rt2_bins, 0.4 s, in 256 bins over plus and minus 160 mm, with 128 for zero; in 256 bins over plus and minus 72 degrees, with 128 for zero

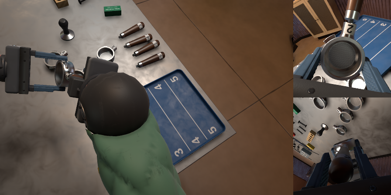R 753 104 303, 9 65 -75, -68 -51 -52, 42. L 732 211 223, 81 -50 -32, -58 -56 -59, 69. Camera 679 -119 708, 35 26 -90, 76 -65 11

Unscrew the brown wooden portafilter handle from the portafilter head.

0 125 127 127 95 190 59 158 128 128 128 128 128 128 117
